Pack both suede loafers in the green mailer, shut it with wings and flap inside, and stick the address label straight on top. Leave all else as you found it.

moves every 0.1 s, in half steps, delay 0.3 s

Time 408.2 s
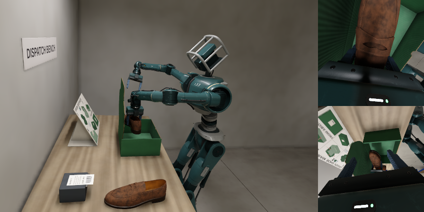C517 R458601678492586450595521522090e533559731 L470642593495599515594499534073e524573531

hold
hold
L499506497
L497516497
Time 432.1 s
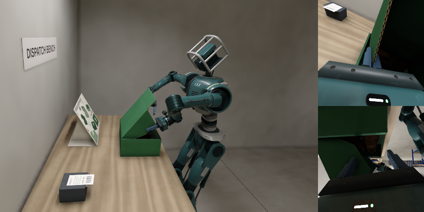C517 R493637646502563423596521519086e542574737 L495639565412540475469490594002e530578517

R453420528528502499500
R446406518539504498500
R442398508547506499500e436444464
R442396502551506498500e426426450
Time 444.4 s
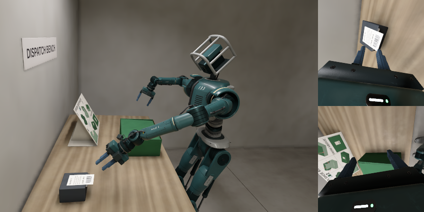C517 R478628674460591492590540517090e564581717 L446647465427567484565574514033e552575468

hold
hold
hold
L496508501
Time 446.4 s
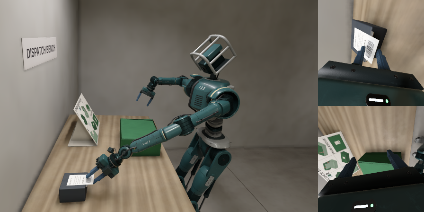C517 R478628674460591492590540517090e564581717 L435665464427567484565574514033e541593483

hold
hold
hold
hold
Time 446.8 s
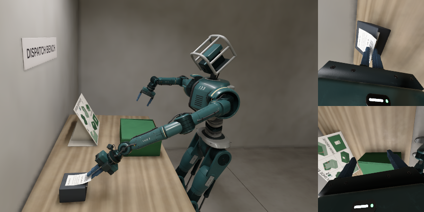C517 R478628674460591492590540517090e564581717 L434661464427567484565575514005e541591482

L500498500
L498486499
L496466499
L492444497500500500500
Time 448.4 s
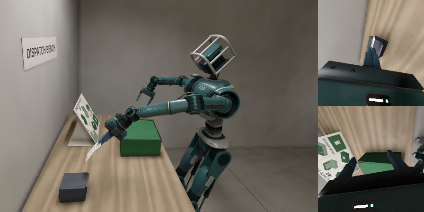C517 R478628674460591492590540517090e564581717 L442627488431571486570570514000e547562473

L540502625e468490540
L539502623501500498500e462492550
L538502625e463492555
L538502625501502498500e460498562
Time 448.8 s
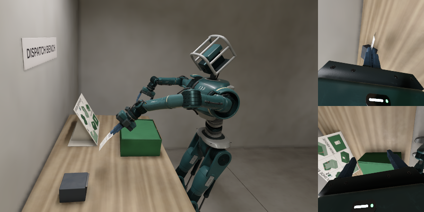C517 R478628674460591492590540517090e564581717 L451626514432572486571569514000e543559478

L540502625e459500571
L541502623501500498500e461500578
L541502623501500496500e465498585
L537502622
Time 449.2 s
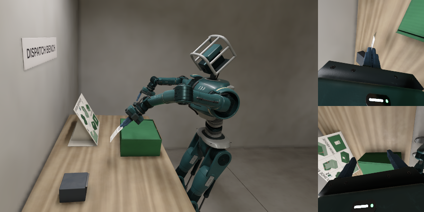C517 R478628674460592492590540517090e564581717 L459626541433573487572569514000e535557490

L538502620
L536502611
L532502599
L528504587e492508580
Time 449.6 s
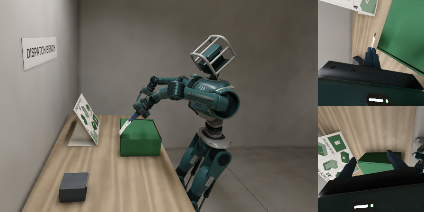C517 R478628674460592492590540517090e564581717 L468627567434574487573567514000e527558508

L526504580e497506573
L524504573502502501500e499510565
L518504554e501508547
L511502535
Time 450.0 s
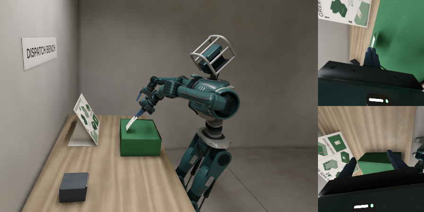C517 R478628674460591492590540517090e564581717 L475628589434574487573567514000e524560526

L505500516
hold
hold
L500506500
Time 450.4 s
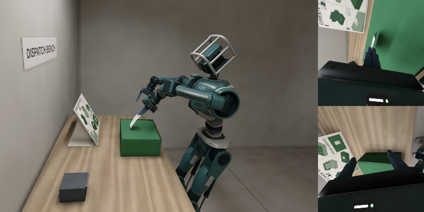C517 R478628674460591492590540517090e564581717 L479628601434574488573567514000e524562537

L500514500
L502524501
L506532502
L516538503
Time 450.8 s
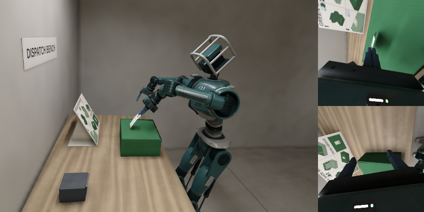C517 R478628674460591492590540517090e564581717 L480629601434574488573567514000e524562538

L526540505
L530542506498500499500e499532510
L528546505e498548506
Re502504501 L522550503e498560499
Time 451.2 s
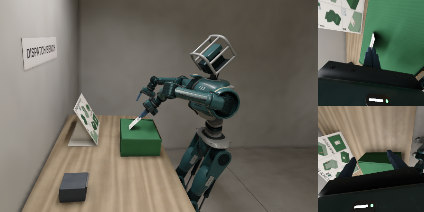C517 R478628674460591492590540517090e564581717 L481635602434574488573567514000e524566539

L516548503e501560498
L510536501e502544494
L506524500e503534499
L501512498
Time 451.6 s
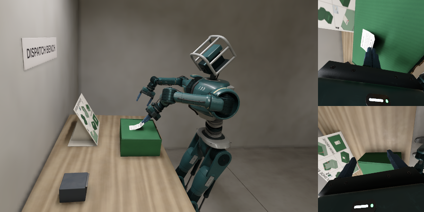C517 R478628674460591492590540517090e565581717 L487645603434574487573567513000e524575540

hold
hold
L498500499500500500500
hold
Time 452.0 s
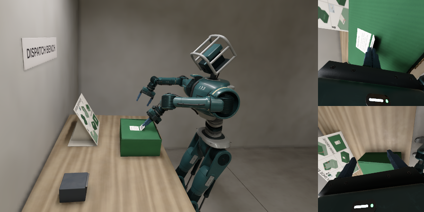C517 R479628674460591492590541517090e565581717 L488649603433574487572568514000e524582540

hold
hold
L500502500501500498513
hold
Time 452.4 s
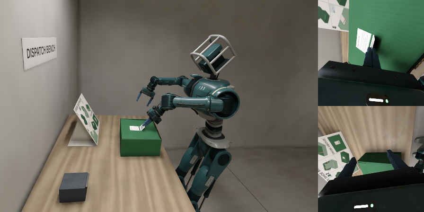C517 R478628674460592492590540517090e564581717 L488649603433573487572568513000e524582540

hold
hold
hold
L504500501
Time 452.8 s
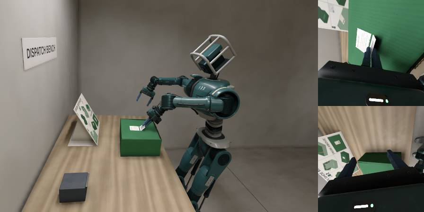C517 R478628674460591492590540517090e564581717 L488650603433574488572568514010e524582540

L510496501501500496500
L518484504500500494500
L520478504501500490487
L516484503505500479500
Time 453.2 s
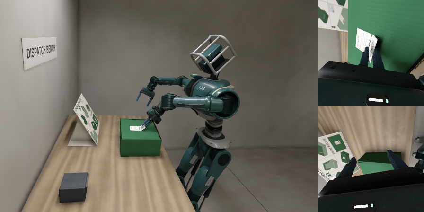C517 R478628674460591492590540517090e564581717 L488650603434574488572568514013e524582540

L504496499507498467500
L492510497506500464500
L486520497505500472500
L484526497503500484500
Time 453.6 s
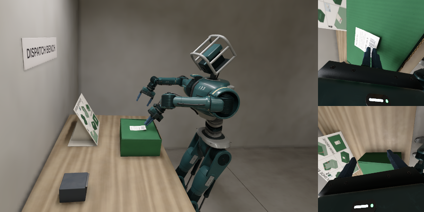C517 R478628674460591492590540517090e564581717 L492646604441580489578560515001e524581538

L484528497
L489528496
L494522500500500500500
L498514499
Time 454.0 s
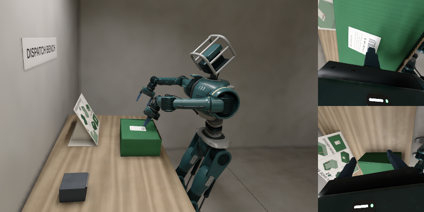C517 R478628674460591492590540517090e564581717 L490650604458590492589543517000e524584535

L498510499
hold
hold
L496500499
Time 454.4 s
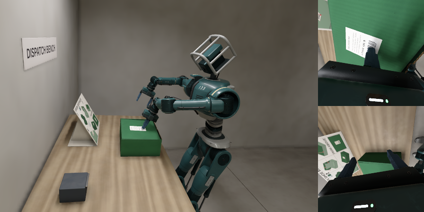C517 R479628674460591492590541517090e564581717 L488653603459591492589542517000e524586535

L490492499
L462490494
L442496489
L454506491
L480514496
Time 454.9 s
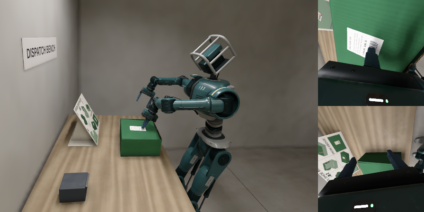C517 R478628674460592492590540517090e564581717 L486653603459591492589542517000e524586535

Le500496500
hold
L496500499
L488494498
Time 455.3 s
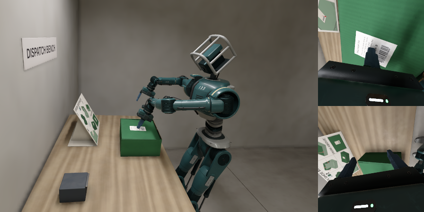C517 R479628674460591492590541517090e564581717 L479653601459591492589542517000e524586536

L461492491
L442496489
L456506492
L482514496
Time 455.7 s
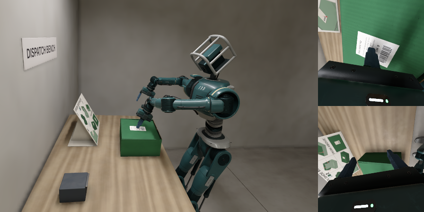C517 R478628674460591492590540517090e564581717 L477652601459591492589542517000e524585536

L496510499
L496510499
hold
hold
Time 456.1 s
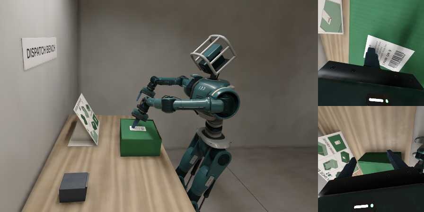C517 R479628674460591492590541517090e564581717 L470653600459591492589542517000e524586538

L496498499500500500540
L497484495500500500540
L511462479500500500540
L525444458499500502540
L541442429500500500540e496456406
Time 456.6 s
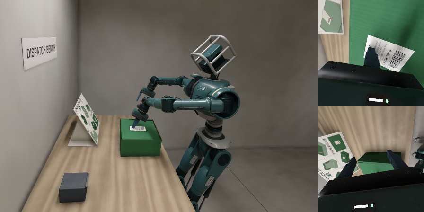C517 R479628674460591492590540517090e564581717 L469652600459591492589542517002e524586538

Re500498500 L553448406e505456386
L560450391e514458376
L562450390e526462378
Re500498500 L562454392e537466384
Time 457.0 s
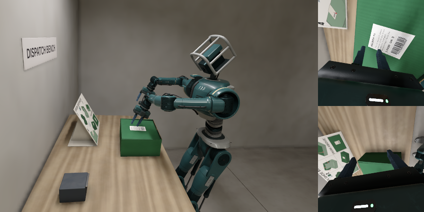C517 R478628674460591492590540517090e564582717 L474643591458591492589542517038e523579526

L557456399e544468395
L545468422e539478420
L530476449
L517490474
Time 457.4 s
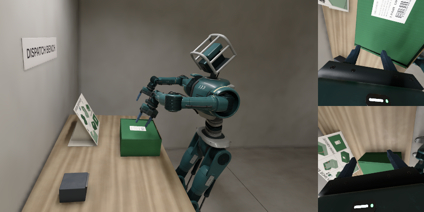C517 R478628674460591492590541517090e565580717 L487632568458591492589542517060e528571500

L505498491500500500500
L500500500
hold
hold
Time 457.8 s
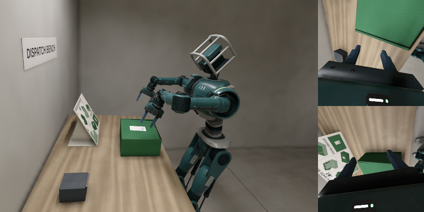C517 R478628674460591492590540517090e565581717 L494627556459591492589542517060e535568488

hold
hold
hold
hold
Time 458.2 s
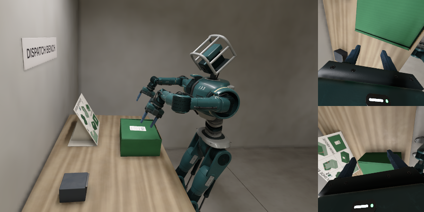C517 R478628674460591492590540517090e565581717 L494627556458591492589542517060e535568488

hold
hold
hold
hold
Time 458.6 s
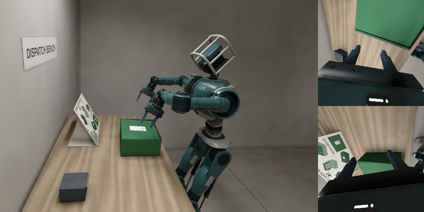C517 R478628674460591492590540517090e564581717 L494627556459591492589542517060e535568488

done
